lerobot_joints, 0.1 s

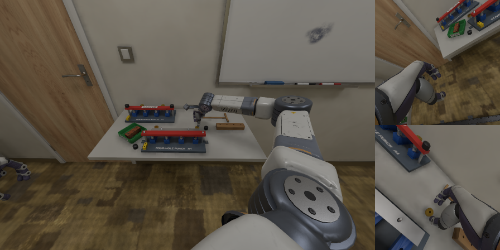R joints 91 77 -102 90 59 -54 56, 575 -540 40, 0 -1 -100, 87 -50 0, 38, tips 15 20 124, 24 73 125, 7 74 125, -10 40 66, -21 39 60. L joints 72 51 -57 102 73 -75 14, 591 202 157, 0 0 -100, -84 54 0, 41, tips 15 -19 124, 24 -75 125, 7 -75 126, -10 -40 66, -21 -39 60. Torso joints 557. Base. Head -41 37. Camera 115 -57 527, 60 -52 -61, -66 -75 0
{"right_j1.pos": 90.5, "right_j2.pos": 76.7, "right_j3.pos": -102.1, "right_j4.pos": 89.9, "right_j5.pos": 59.2, "right_j6.pos": -53.8, "right_j7.pos": 55.9, "right_grip.pos": 40, "right_thumb_x.pos": 15.2, "right_thumb_y.pos": 20.1, "right_thumb_z.pos": 124.2, "right_index_x.pos": 23.6, "right_index_y.pos": 73.3, "right_index_z.pos": 125.5, "right_middle_x.pos": 6.7, "right_middle_y.pos": 73.8, "right_middle_z.pos": 125.1, "right_ring_x.pos": -10.0, "right_ring_y.pos": 40.3, "right_ring_z.pos": 66.0, "right_little_x.pos": -21.1, "right_little_y.pos": 38.7, "right_little_z.pos": 59.6, "left_j1.pos": 71.8, "left_j2.pos": 50.6, "left_j3.pos": -56.9, "left_j4.pos": 102.2, "left_j5.pos": 73.3, "left_j6.pos": -74.6, "left_j7.pos": 13.7, "left_grip.pos": 43, "left_thumb_x.pos": 14.6, "left_thumb_y.pos": -19.1, "left_thumb_z.pos": 124.3, "left_index_x.pos": 23.9, "left_index_y.pos": -74.8, "left_index_z.pos": 125.3, "left_middle_x.pos": 6.5, "left_middle_y.pos": -75.4, "left_middle_z.pos": 125.5, "left_ring_x.pos": -10.0, "left_ring_y.pos": -40.0, "left_ring_z.pos": 66.1, "left_little_x.pos": -20.9, "left_little_y.pos": -38.8, "left_little_z.pos": 59.8, "t1.pos": 557.5, "forward.pos": 0.0, "left.pos": 0.0, "turn_left.pos": 0.0, "pan.pos": -41.0, "tilt.pos": 37.5}

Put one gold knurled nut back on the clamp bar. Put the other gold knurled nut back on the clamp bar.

{"right_j1.pos": 90.0, "right_j2.pos": 73.8, "right_j3.pos": -101.6, "right_j4.pos": 88.4, "right_j5.pos": 59.7, "right_j6.pos": -53.4, "right_j7.pos": 55.4, "right_grip.pos": 40, "right_thumb_x.pos": 14.5, "right_thumb_y.pos": 19.7, "right_thumb_z.pos": 124.7, "right_index_x.pos": 23.5, "right_index_y.pos": 73.0, "right_index_z.pos": 125.5, "right_middle_x.pos": 6.6, "right_middle_y.pos": 73.8, "right_middle_z.pos": 125.0, "right_ring_x.pos": -10.0, "right_ring_y.pos": 40.2, "right_ring_z.pos": 66.3, "right_little_x.pos": -20.7, "right_little_y.pos": 38.7, "right_little_z.pos": 59.7, "left_j1.pos": 71.9, "left_j2.pos": 50.5, "left_j3.pos": -56.9, "left_j4.pos": 102.3, "left_j5.pos": 73.2, "left_j6.pos": -74.6, "left_j7.pos": 13.8, "left_grip.pos": 43, "left_thumb_x.pos": 14.7, "left_thumb_y.pos": -18.9, "left_thumb_z.pos": 124.3, "left_index_x.pos": 23.9, "left_index_y.pos": -74.2, "left_index_z.pos": 125.3, "left_middle_x.pos": 6.5, "left_middle_y.pos": -75.5, "left_middle_z.pos": 125.5, "left_ring_x.pos": -10.0, "left_ring_y.pos": -40.0, "left_ring_z.pos": 66.2, "left_little_x.pos": -20.6, "left_little_y.pos": -38.8, "left_little_z.pos": 59.8, "t1.pos": 557.5, "forward.pos": 3.3, "left.pos": 4.1, "turn_left.pos": -1.9, "pan.pos": -40.8, "tilt.pos": 37.5}
